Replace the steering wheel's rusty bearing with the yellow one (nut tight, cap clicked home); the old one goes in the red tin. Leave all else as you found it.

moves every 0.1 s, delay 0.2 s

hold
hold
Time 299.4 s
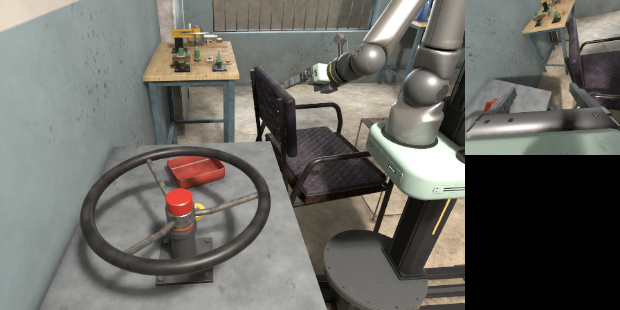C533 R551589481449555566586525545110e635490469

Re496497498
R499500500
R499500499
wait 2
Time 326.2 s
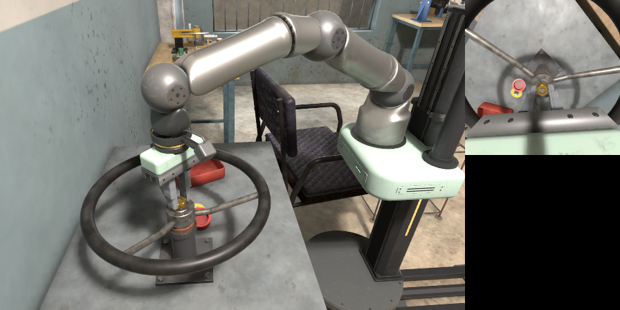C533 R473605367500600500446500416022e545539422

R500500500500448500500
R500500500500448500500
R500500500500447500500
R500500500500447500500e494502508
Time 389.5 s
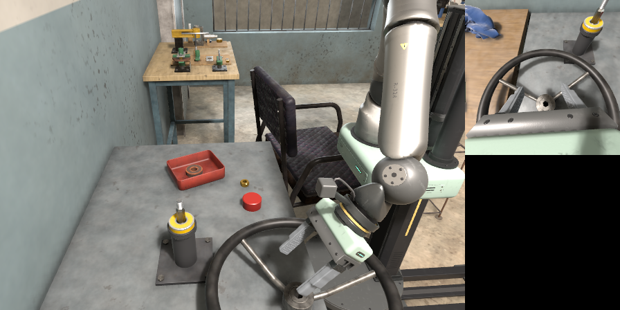C533 R525621338435575487479499598076e581516412

R501507500
R500502500
hold
hold
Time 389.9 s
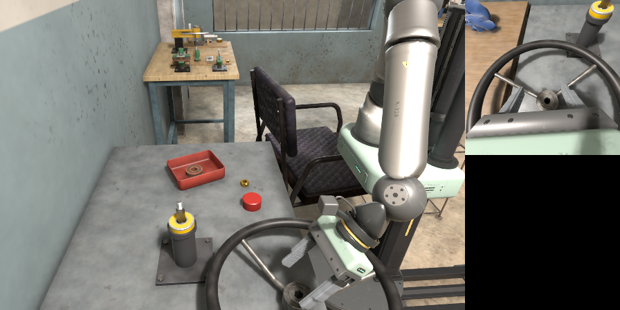C533 R526627337435575486479500598076e581519408

R505500505
R509500509500499500500
R507500507
R502502503
R500504500
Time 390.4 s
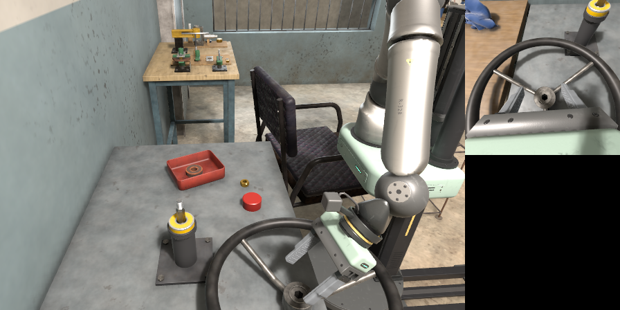C533 R529627340435575486478500598076e582518409

R500504500
hold
R500501500
R500501500
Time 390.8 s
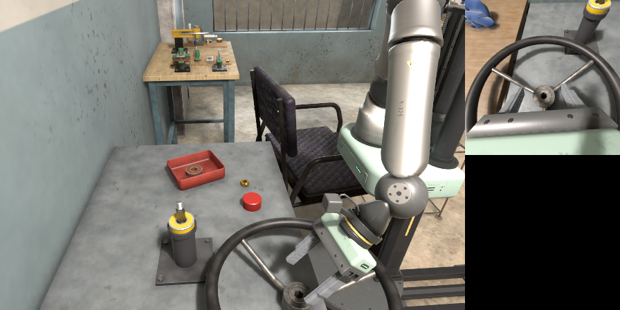C533 R529628340435575486478500598076e582518409

hold
hold
R500506500
R500512500
R500518500
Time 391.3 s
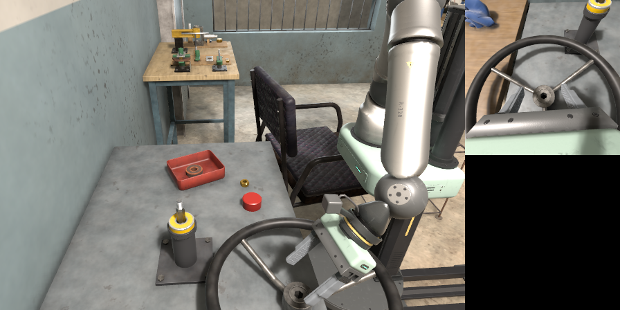C533 R529628340435575486478500598076e582519408

R500521500e494512491
R500520500
R500516500
R501511500
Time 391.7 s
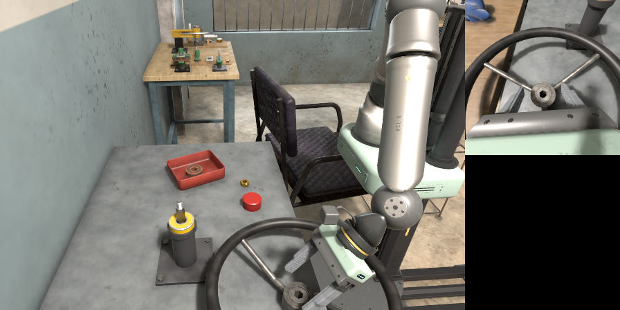C533 R529636340435575486478499598076e580522405

R500507500
R500503500
hold
hold
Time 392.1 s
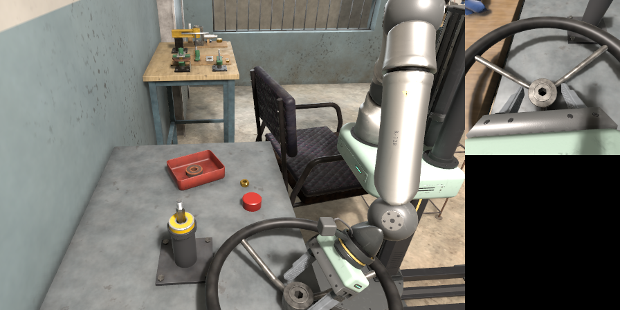C533 R529641340435575486478499598076e579526403

R500500500500500500460
R500500500500500500460
R500500500500500500460
R500500500500500500490
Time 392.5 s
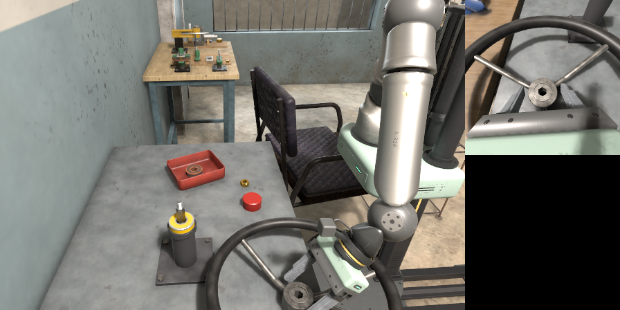C533 R529641340435575486478500598057e579526402

R500500500500500500490
R500500500500500500490
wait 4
R500492500
R500483500
R498466500
R497452502499501501500
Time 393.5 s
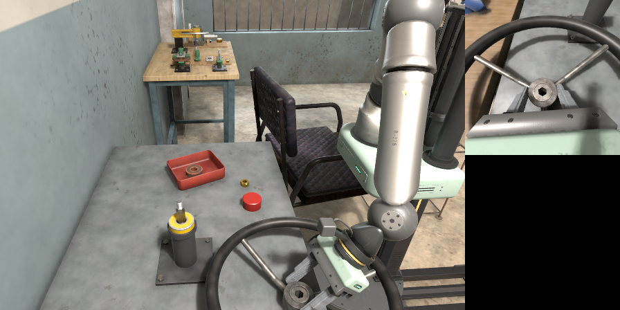C533 R529640340436576486478499598058e580525403

R492446505499502501500
R486446507499503501500
R479448509499503501500
R474451512499503501500
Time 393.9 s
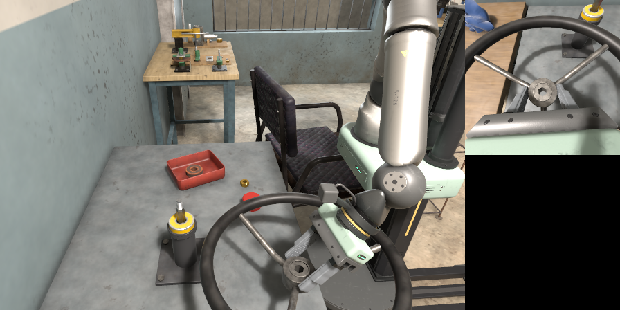C533 R526621342436576487480499598058e581516412

R468456516499503501500
R463462518500503501500
R460467518500504501500
R458472520499504501500
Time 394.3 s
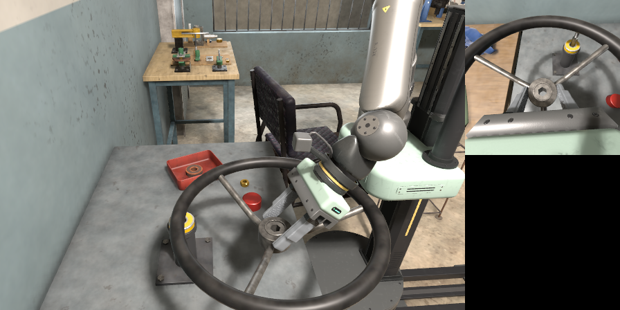C533 R513602348436576490484500599058e580508423

R455476521499503502500
R454481523500503502500
R453487523500504501500
R454492523
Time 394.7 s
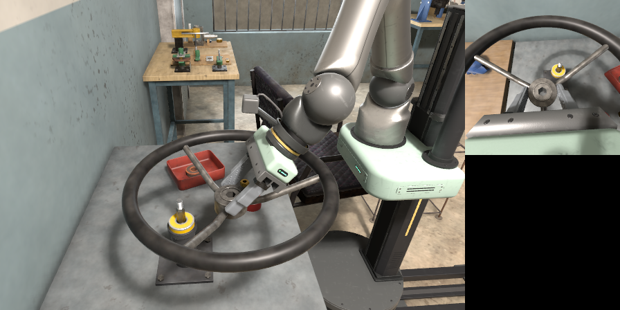C533 R494592357435576493488500599058e575507430

R459498520499502501500
R468503515500502502500
R482507508
R495509503
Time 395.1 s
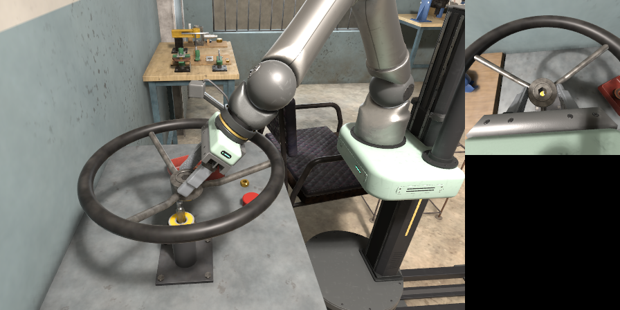C533 R473591367435576495493500600058e564511433

R502505500
R502499500
hold
hold
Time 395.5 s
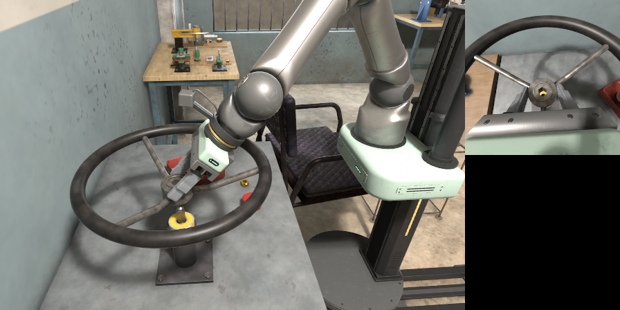C533 R471595367434575496493499600058e563512432

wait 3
R502496500
hold
R501496500
hold
hold
R502499500
R502503500499500501500
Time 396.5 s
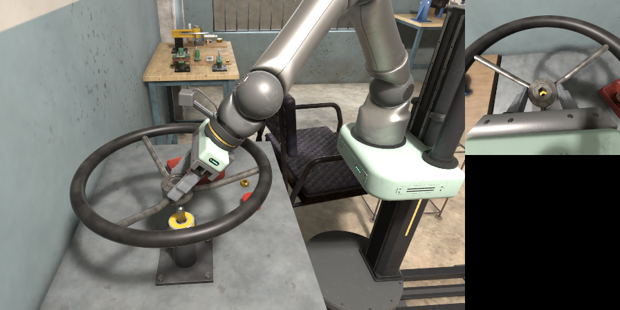C533 R471595367434575496493499600058e563512432

R502507501
R502508501
R502509500
R501510500
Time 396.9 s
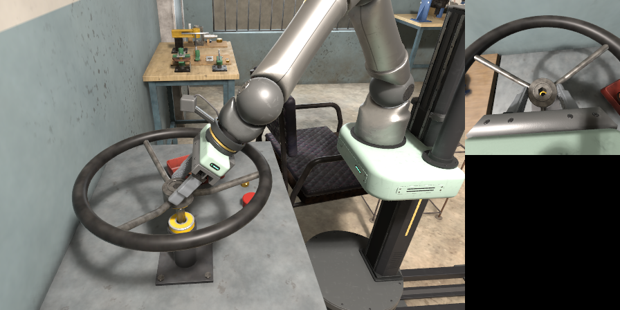C533 R471598367434575495493500600058e563513431

R501511501
R501511501
R502510500
R501511500
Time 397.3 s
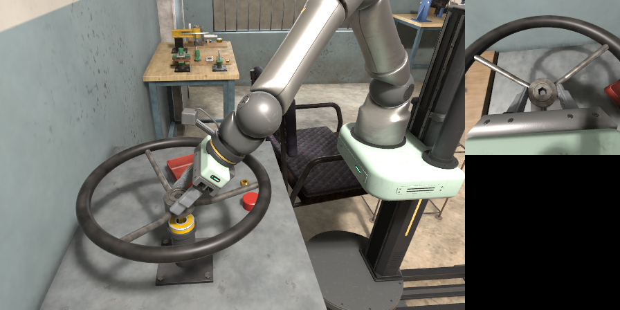C533 R471605367434575495493500600058e562515429

R501509500
R501505500
hold
R501498501500500500500
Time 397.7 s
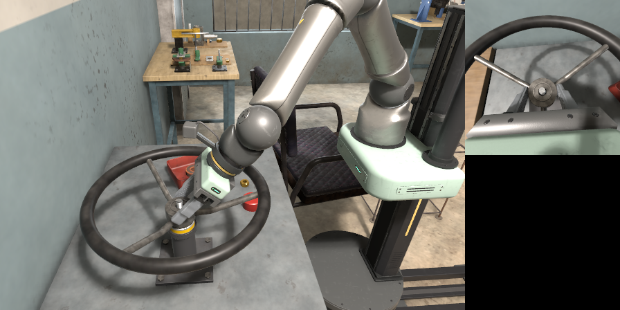C533 R471610367434575495493500600058e561517428

hold
hold
R500501500500500500518
hold
hold
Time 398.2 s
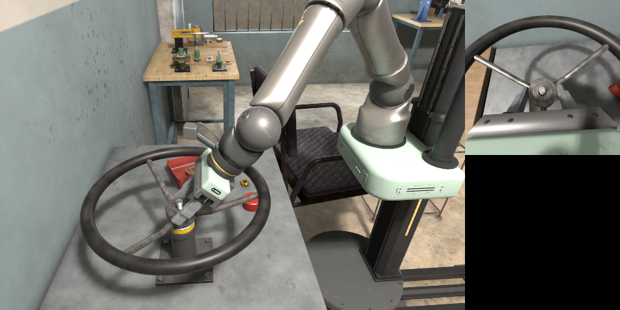C533 R471610367434575495493500600058e561517427

R501501501
R501496501
R500489500
R502481504500501499500
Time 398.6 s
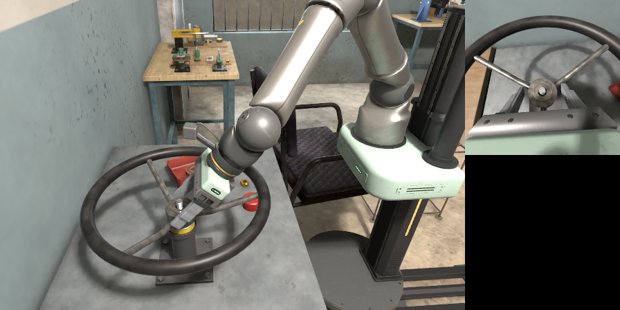C533 R471610367434575495493500600076e561517427

R506475512500501498500
R512474524499501496500
R518475535499501492500
R522478542499502489500
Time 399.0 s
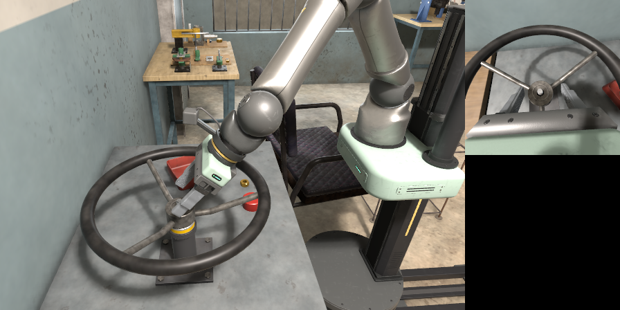C533 R473600371435576496494500600076e564510435

R523482544499503489500
R524487545500503488500
R524491547500502488500
R524495548499502488500
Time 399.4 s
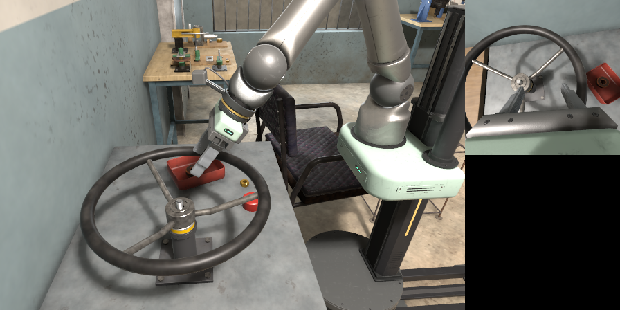C533 R481592387446584496497503600076e570502447

R525500548499503488500
R525508547500503488500
R524516545500503488500
R522524543500503488500
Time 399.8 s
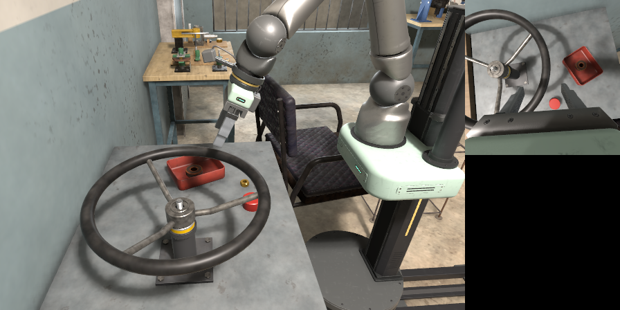C533 R494590411463593497502504600076e581495462

R520531538500503488500
R517539531501503488500
R514545524501503489500
R511549518500504489500
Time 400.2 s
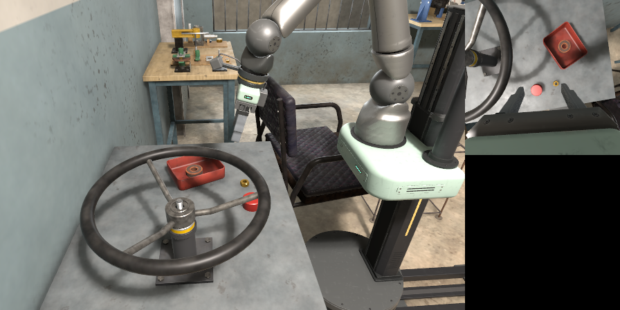C533 R502600427478597498506504600076e582494466

R509550513500504489500
R506548508501502491500
R503544504501501495500
R502534502500501498500
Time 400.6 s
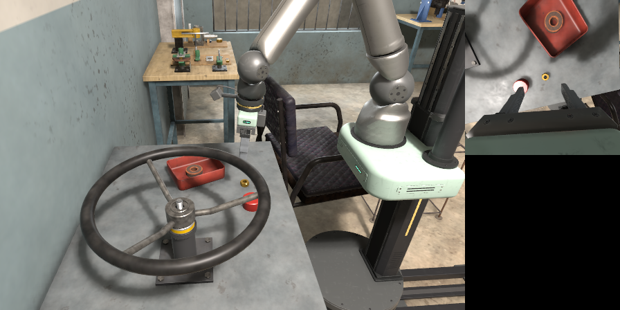C533 R507621436495600499512502599076e568500469

R501522500500500499500
R500512500
hold
hold
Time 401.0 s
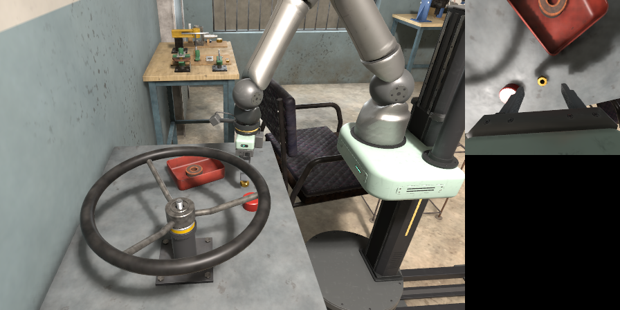C533 R508636437500600500513500599076e557508468

hold
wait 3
R499500500
hold
hold
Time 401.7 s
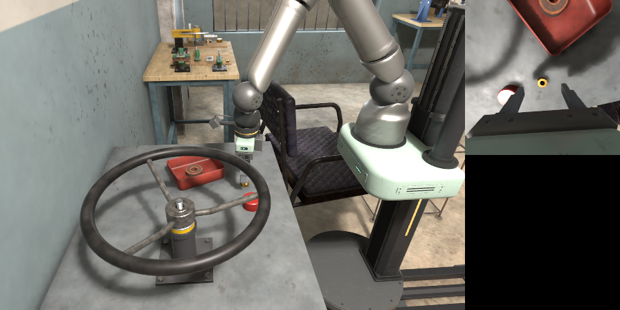C533 R508637437500600500513500599076e556508467

hold
R500509500500500500466
R500517500
R500518499
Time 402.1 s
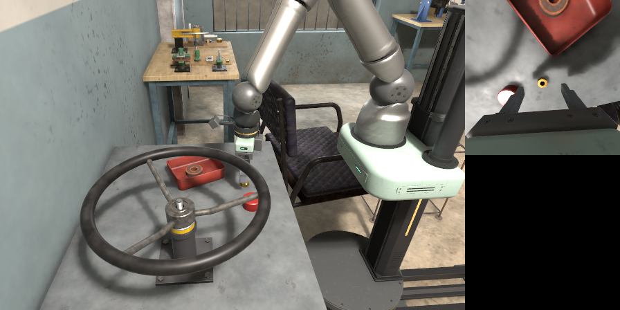C533 R508638437500600500513500599075e556508467

R500514500
R500511500
R500508500
hold
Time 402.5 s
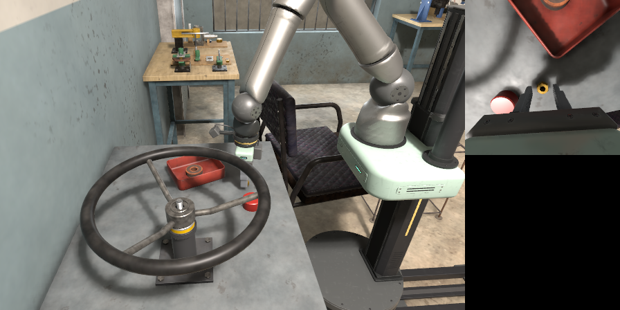C533 R508645437500600500513500599042e552512466

hold
R500500500500500500460
R500500500500500500460
R500500500500500500460
R500500500500500500490
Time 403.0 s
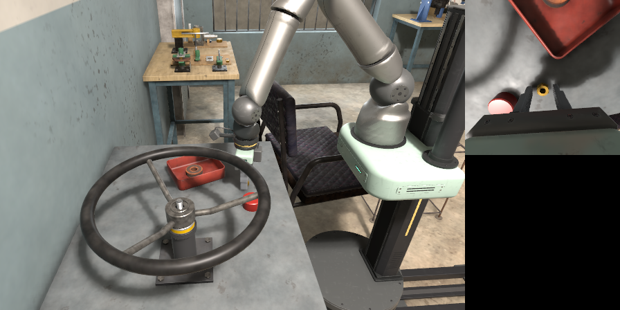C533 R508647436500600500513500599042e550513465

R500500500500500500490
R500500500500500500490
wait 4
R500493500
R500484500
R500471500500501500500
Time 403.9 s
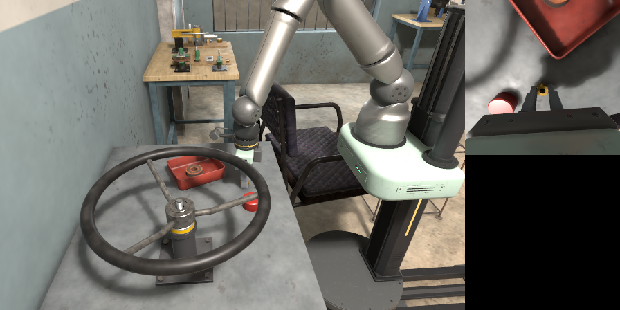C533 R508646436500600500513500599022e550513465

R500461498500502500500
R498453496500503500500e529479502
R496450492500504500500
R494449487500505500500
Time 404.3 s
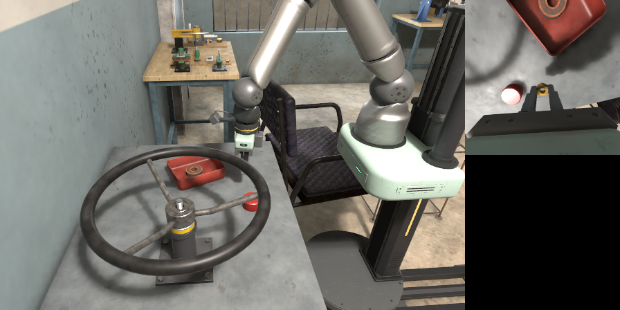C533 R508632436500600500515500599022e558507468

R491451484500505499500
R488455478500504499500
R486458473500504500500
R484463468500505500500
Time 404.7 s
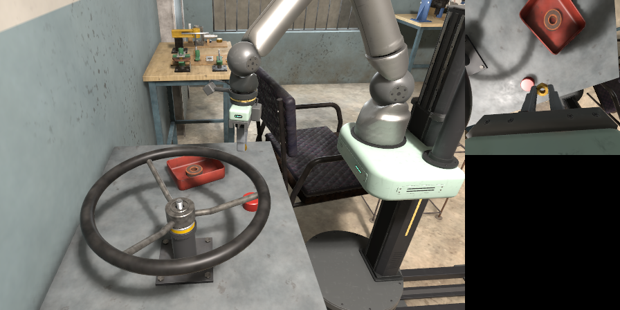C533 R504607428500600500523500597022e570500466

R481469464500505500500
R479476459500505500500
R478482456500505500500
R477488455500505500500
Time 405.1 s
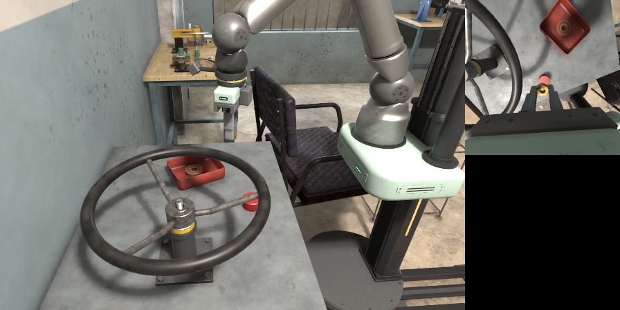C533 R497594415500600500529500596022e568501463

R476493454500505501500
R476499453500505501500
R476503453499504500500
R476508453499504500500
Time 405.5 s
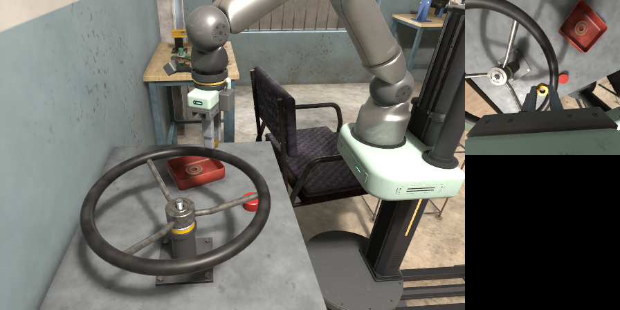C533 R487589394500600500537500593022e557510452

R477512456500505501500
R479516460500504501500
R483518468
R489517482
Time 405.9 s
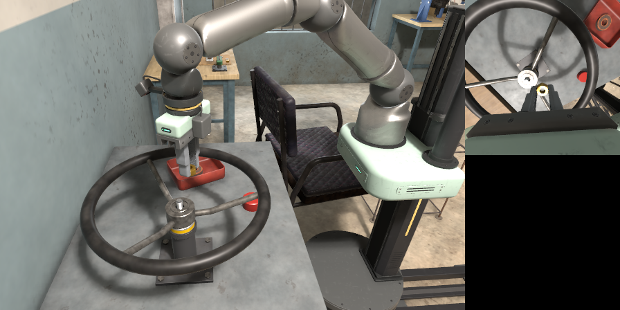C533 R476594372501600500543499590022e543532432

R496513494
R499506499
R500502500
hold
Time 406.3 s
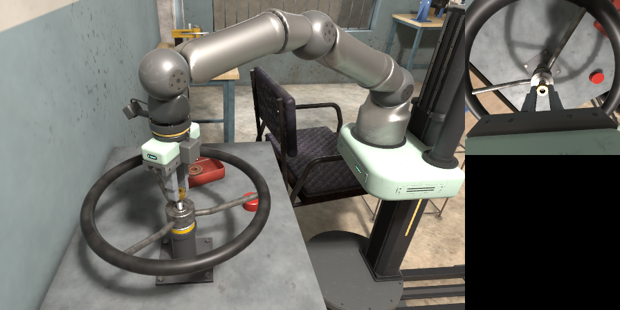C533 R473600367500600500544500590022e541540427

hold
R500502500500501500500
R499505500
R500507500
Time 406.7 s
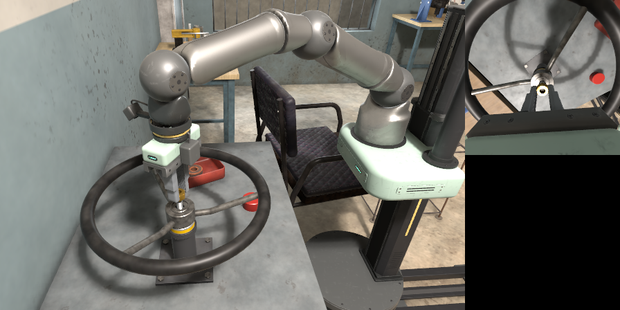C533 R473600367500600500544500590022e541540427

R500507500
R500506500
R500505500
R500503500
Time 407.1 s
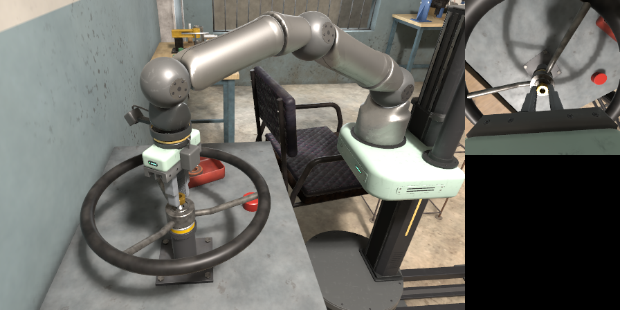C533 R473603367500600500544500590022e541540427

hold
hold
R500500500500522500500
R500501500500544500500
R500501500500550501500
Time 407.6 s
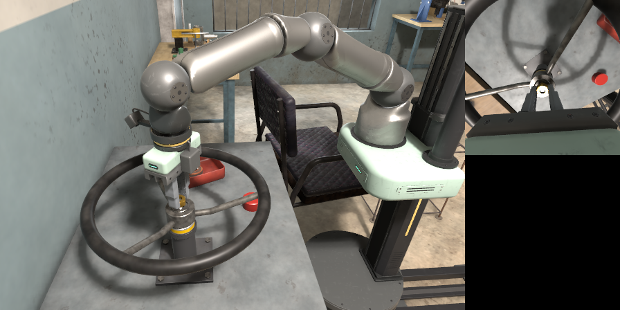C533 R473604367500600500544500590022e541540427

R500501500500551500500
R500500500500551500500
R500500500500551500500
R500500500500552500500
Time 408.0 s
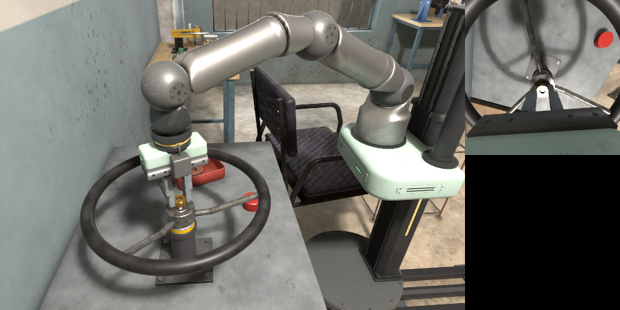C533 R473604367500600500596500529022e543539425

R500500500500552500500
R500500500500551500500
R500500500500551500500
R500500500500551500500
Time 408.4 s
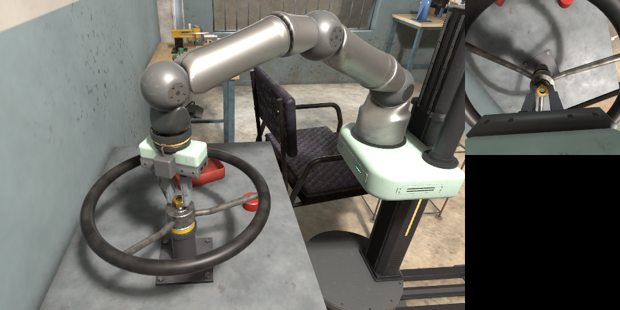C533 R473604367500600500592500461022e544539423

R500500500500551500500
R500500500500552500500
R500500500500552500500
R500500500500551500500
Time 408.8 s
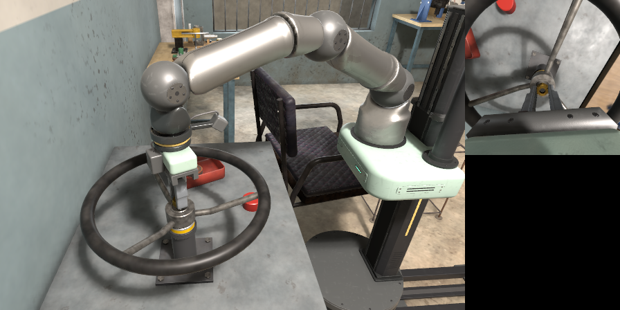C533 R473604367500600500537500407022e546539421

R500500500500551500500
R500500500500551500500
R500500500500551500500
R500500500500551500500
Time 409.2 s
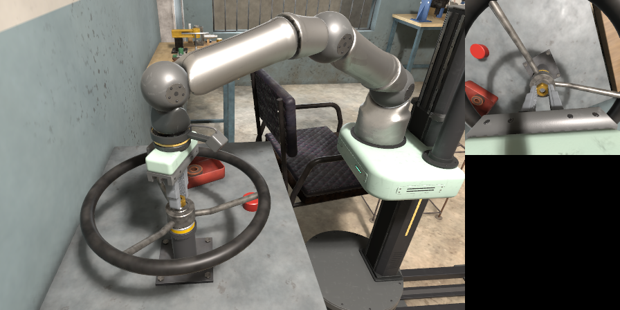C533 R473604367500600500460500408022e548539418

R500500500500552500500
R500500500500552500500
R500500500500551500500
R500500500500551500500
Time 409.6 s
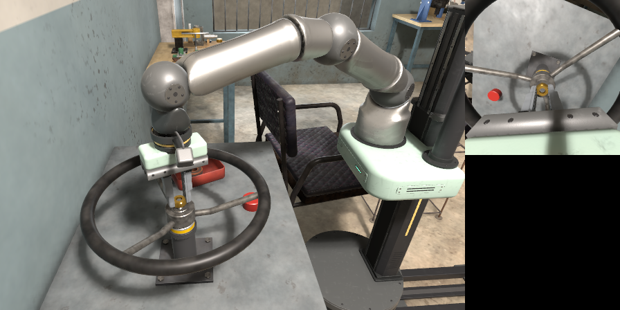C533 R473605367500600500407500464022e549539416

R500500500500548500511
R500500500500530500500
hold
hold
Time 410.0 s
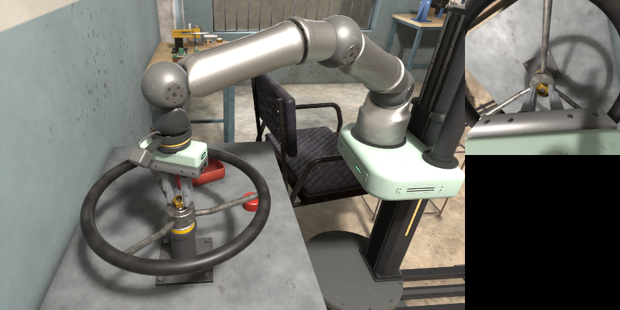C533 R473605367500600500410500544033e551540413

R500500500500496500500
R500500500500478500500
R500500500500458500500
R500500500500449500500
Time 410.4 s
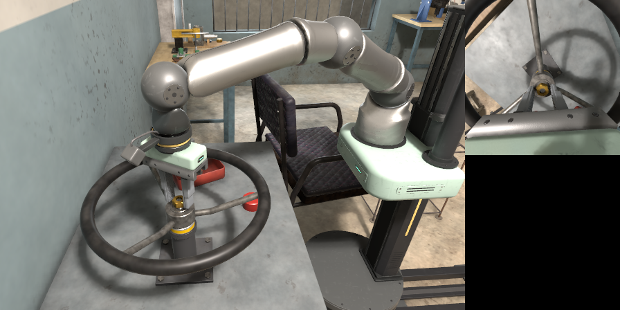C533 R473605367500600500411500545033e551540413

R500500500500448500500
R500500500500448500500
R500500500500447500500
R500500500500447500500
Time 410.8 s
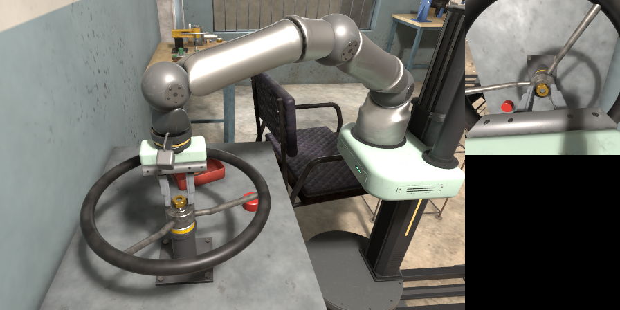C533 R473605367500600500403500476033e549539416

R500500500500448500500
R500500500500448500500
R500500501500448500500
R500500500501448500500
